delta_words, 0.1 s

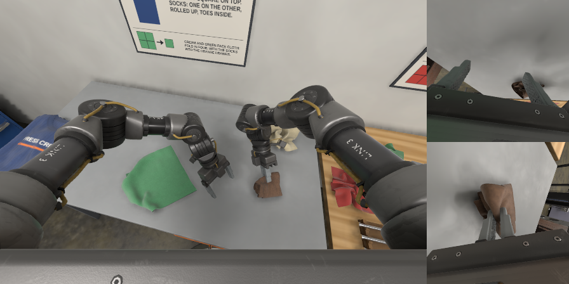R 223 695 312, 24 78 -58, 30 -63 -72, 10. L 36 683 278, 38 86 -33, 67 -1 74, 100. Base. Head 0 54. Camera 1561, 0 81 58, 100 0 0

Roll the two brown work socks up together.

R left 1 down 2 away 2 tipaway 0 open 15 L right 0 E500500
